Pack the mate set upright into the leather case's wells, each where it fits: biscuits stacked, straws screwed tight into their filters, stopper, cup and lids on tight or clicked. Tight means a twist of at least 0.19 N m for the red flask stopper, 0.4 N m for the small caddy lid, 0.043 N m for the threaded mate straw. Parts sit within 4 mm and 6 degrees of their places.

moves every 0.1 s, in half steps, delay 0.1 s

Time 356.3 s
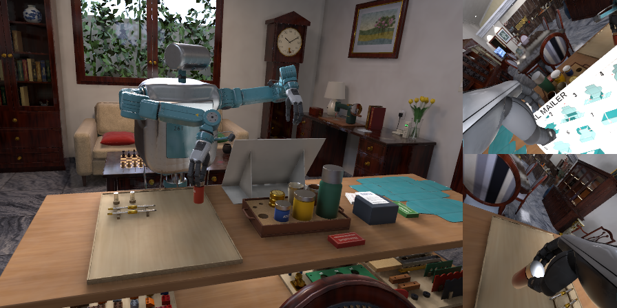C516 R481603522500600500459500409030t513525624i525570625m506570625e419545549 L575560609500600500466500594051t515486625i524420625m506421625e571539700

B502509500
B502510500
B502510500
B503510500
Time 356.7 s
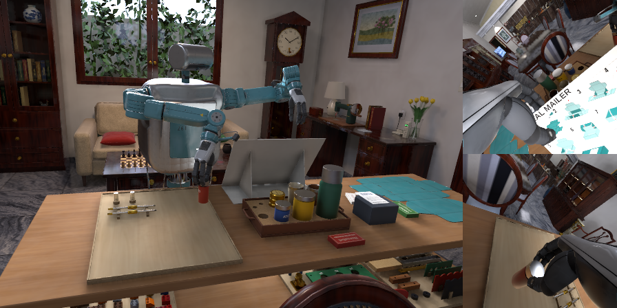C516 R485603523500600500459500409030t514525624i525570625m506570625e423545551 L579560611500600500466500594051t515486625i524420625m506421625e575539701

B502509500
B502508500
B502507500
B501505501
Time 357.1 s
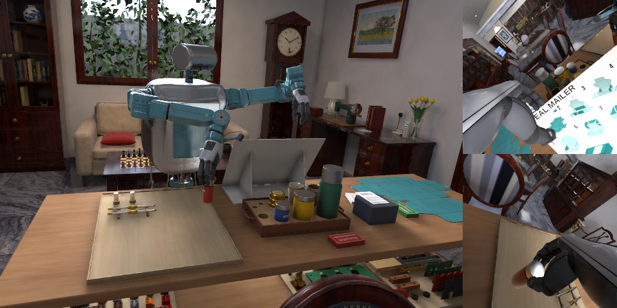C516 R489603524500600500459500409030t514525624i525570625m506570625e427545552 L583560612500600500466500594051t515486625i524420625m506421625e579539702

B501504501
B501503500
hold
hold
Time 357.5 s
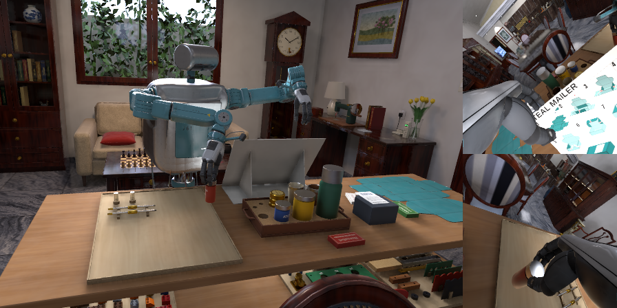C516 R491603525500600500459500409030t514525624i525570625m506570625e429545552 L584560613500600500466500594051t515486625i524420625m506421625e581539703

B500502500
B501504500
Rt506535486i497479493 B501505500
B501506500
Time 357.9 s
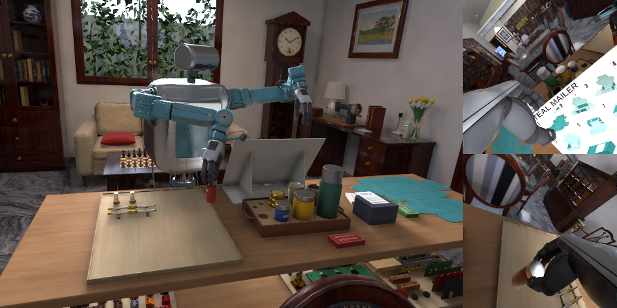C516 R492603525500600500459500409030t514525624i525570625m506570625e429545553 L585560613500600500466500594051t515486625i524420625m506421625e582539703

B502507500
B502508500
B502509500
B502510500
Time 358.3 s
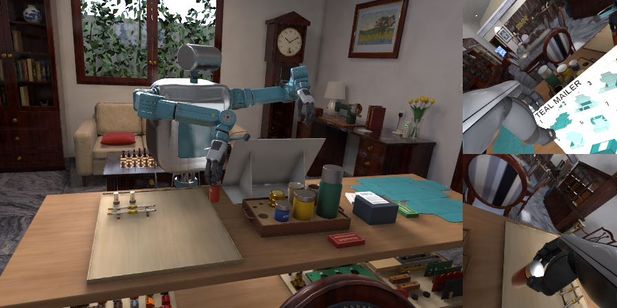C516 R495603526500600500459500409030t516525624i525570625m506570625e432545553 L588560614500600500466500594051t515486625i524420625m506421625e585539704

B503510500
B503510500
B502510500
B502509501
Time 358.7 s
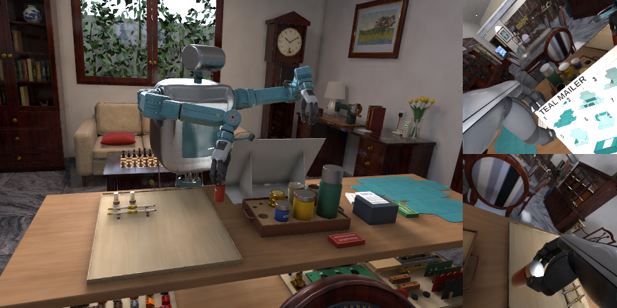C516 R500603527500600500459500409030t516525624i525570625m506570625e437545555 L593560615500600500466500594051t515486625i524420625m506421625e589539705

B502508501
B502507500
B501506500
B501505500
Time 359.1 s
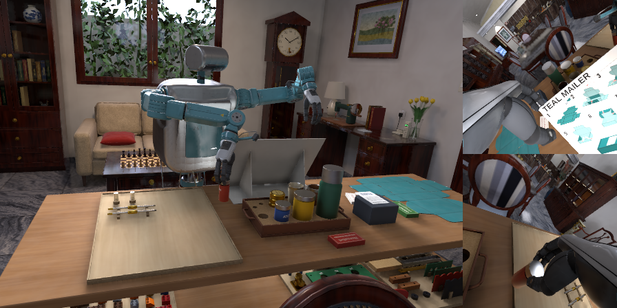C516 R503603528500600500459500409030t516525624i525570625m506570625e440545556 L596560616500600500466500594051t515486625i524420625m506421625e593539707

B501503500
hold
B500501500
B500502500
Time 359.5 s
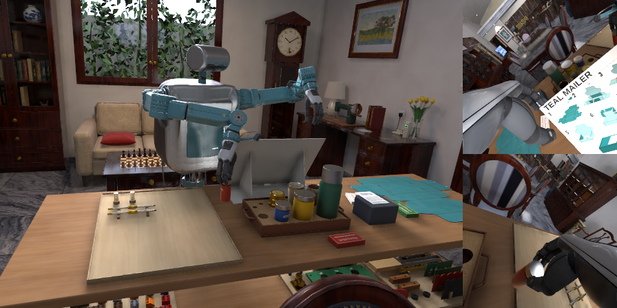C516 R504603529500600500459500409030t516525624i525570625m506570625e442545556 L598560617500600500466500594051t515486625i524420625m506421625e594539707

B501503500
Rt505535486i496478492 B501505500
B501507500
B502508500
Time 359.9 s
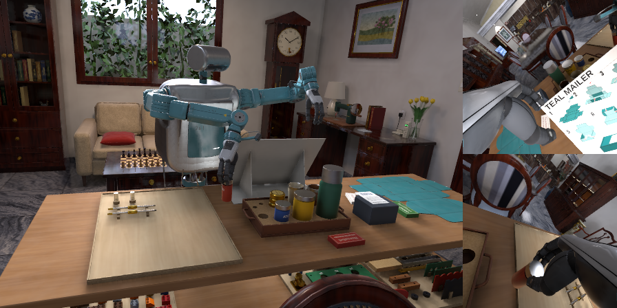C516 R506603529500600500459500409030t516525624i525570625m506569625e443545557 L599560617500600500466500594051t515486625i524420625m506421625e595539707

B502508500
B502509500
B502510500
B503510500
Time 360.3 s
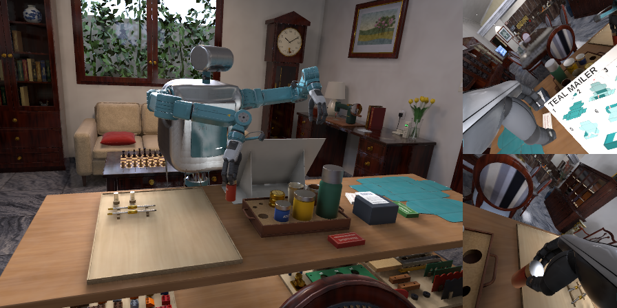C516 R509603530500600500459500409030t517525624i525570625m506569625e447545558 L603560618500600500466500594051t515486625i524420625m506421625e599539709

B503509500
B502509500
B501508500
B501507500
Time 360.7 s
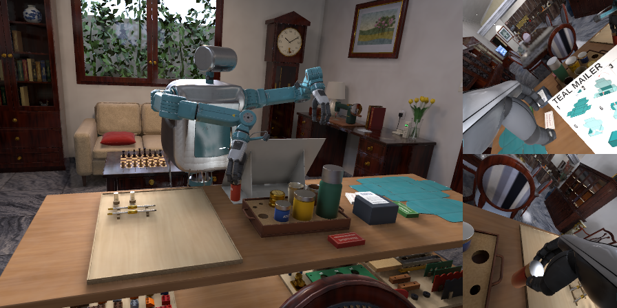C516 R514603531500600500459500409030t517525624i525570625m506569625e451545559 L607560619500600500466500594051t515486625i524420625m506421625e603539710

B502506500
B502505500
B501504500
hold
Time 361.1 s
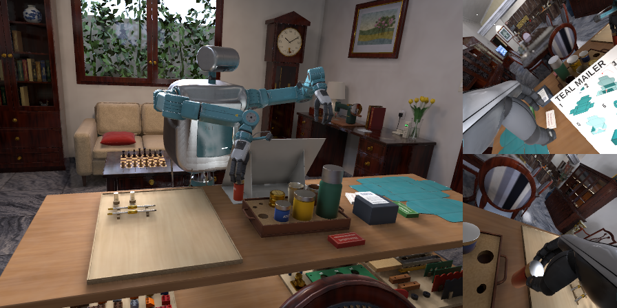C516 R516603532500600500459500409030t517525624i525570625m506569625e454545560 L609560620500600500466500594051t515486625i524420625m506421625e606539711

hold
hold
hold
hold
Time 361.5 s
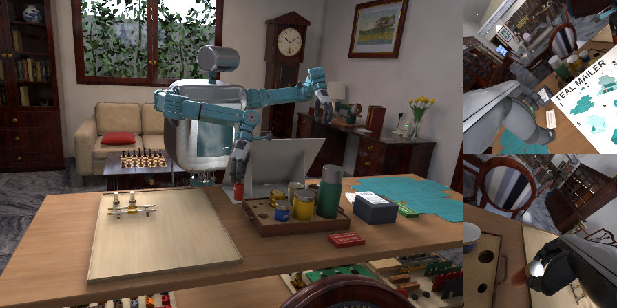C516 R516603532500600500459500409030t517525624i525570625m506569625e454545560 L610560620500600500466500594051t515486625i524420625m506421625e606539711

R504500499500498500500
R521498488500486500500
R544500476500474500500
R566500465500462500500
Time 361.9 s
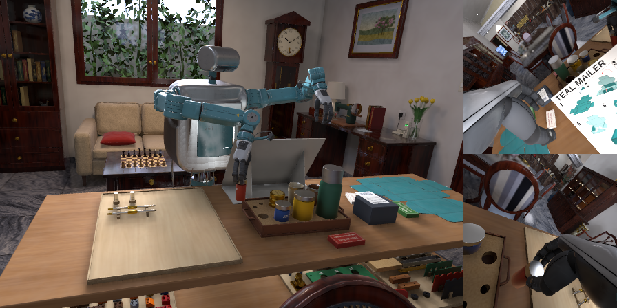C516 R519603531500600500465500406030t517525624i525570625m506569625e455546560 L610560620500600500466500594051t515486625i524420625m506421625e606539711

R577504460499452498500
R576508458497452500500
R565516464497458500500
R546526475499468498500
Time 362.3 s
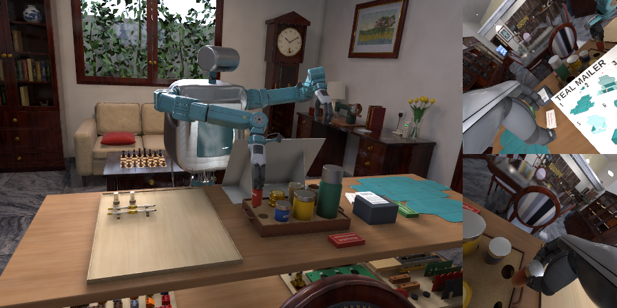C516 R534604523500600500496500400030t517525624i525570625m506569625e463547563 L610560620500600500466500594051t515486625i524420625m506421625e606539711

R527530486499480498500
R513522494499490498500
hold
hold
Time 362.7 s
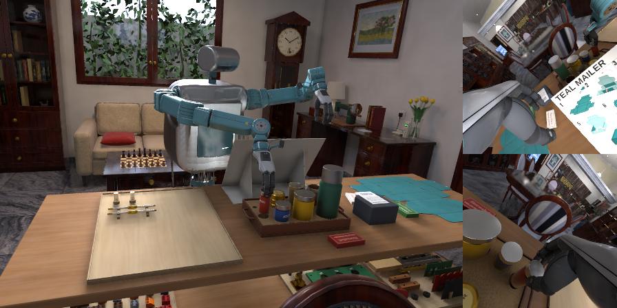C516 R539609520500600499509499400030t517525624i525570625m506569625e467551566 L610560620500600500466500594051t515486625i524420625m506421625e606539711

Rt503535486
hold
hold
R500512497497500500500
R500522497
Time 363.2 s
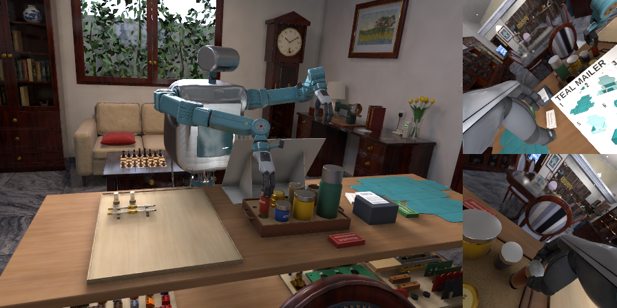C516 R539609520500600499509499400030t516525624i525570625m506569625e467552565 L610560620500600500466500594051t515486625i524420625m506421625e606539711

R500524497e507506503
R500518500498500501500
R500514500
R501514502
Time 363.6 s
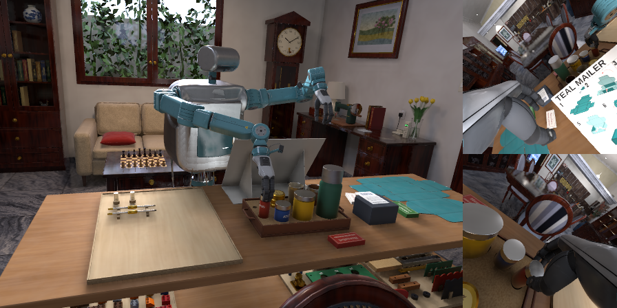C516 R539613520500600498509498400030t516525624i525570625m506569625e467553566 L610560620500600500466500594051t515486625i524420625m506421625e606539711

R500508500
hold
hold
hold
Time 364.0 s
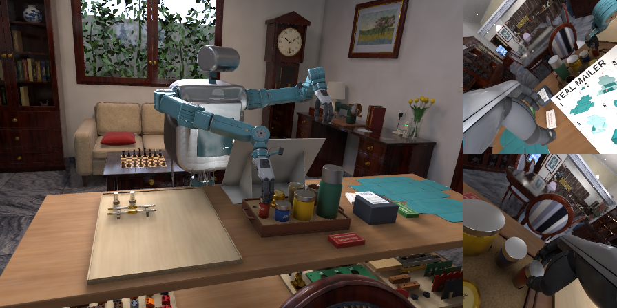C516 R539615520500600497509497400030t516525624i525570625m506569625e468554566 L610560620500600500466500594051t515486625i524420625m506421625e606539711

hold
R500510500
R500520500
R500524500
R500520500
R500512500
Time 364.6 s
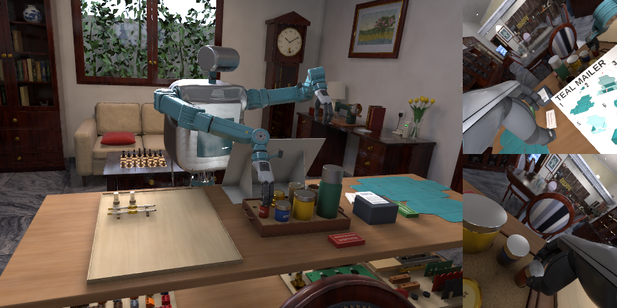C516 R539618520500600498509498400030t516525624i525570625m506569625e468556567 L610560620500600500466500594051t515486625i524420625m506421625e606539711

hold
R500502500
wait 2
Rt501519495i497489497m500492497
Rt501500500i500499500m500499500
Rt500499500i500501500m500501500
